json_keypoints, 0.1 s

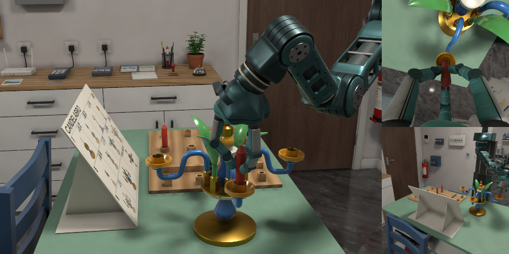R 531 350 241, -1 -9 -100, -99 16 -1, 12, tips 0 -13 152, 13 7 152, -13 8 152. Base. Camera 675 1095 571, -7 -94 -32, -100 7 -1
{"arm": {"points": [532.4, 360.8, 360.7, 547.0, 347.0, 241.4, 515.4, 352.3, 241.2], "thumb": [0.0, -13.2, 151.8], "index": [12.7, 7.3, 151.7], "middle": [-13.0, 7.5, 152.1]}, "base": [0.0, 0.0, 0.000]}

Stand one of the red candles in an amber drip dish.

{"arm": {"points": [532.7, 361.6, 359.0, 548.8, 346.5, 239.7, 513.6, 352.3, 239.6], "thumb": [-1.0, 9.8, 137.8], "index": [-16.3, -8.2, 128.9], "middle": [17.3, -10.9, 127.9]}}
